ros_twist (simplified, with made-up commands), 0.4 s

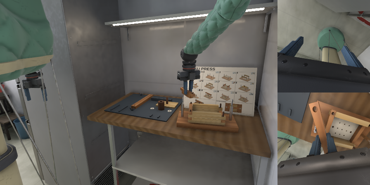R 544 -634 977, 1 1 -100, 45 -89 0, 17. L 366 228 965, 0 0 -100, 0 -100 0, 110. Base. Camera -425 -631 1265, 92 27 -28, 26 -96 -5

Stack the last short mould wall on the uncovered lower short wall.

right_twist: {linear: {x: -0.023, y: -0.241, z: -0.001}, angular: {x: 0.00, y: 0.02, z: -0.71}}
right_gripper: {position: 0.000}
left_twist: {linear: {x: 0.000, y: 0.000, z: 0.000}, angular: {x: 0.00, y: 0.00, z: 0.00}}
left_gripper: {position: 0.110}
cmd_vel: {linear: {x: 0.000, y: 0.000}, angular: {z: 0.000}}
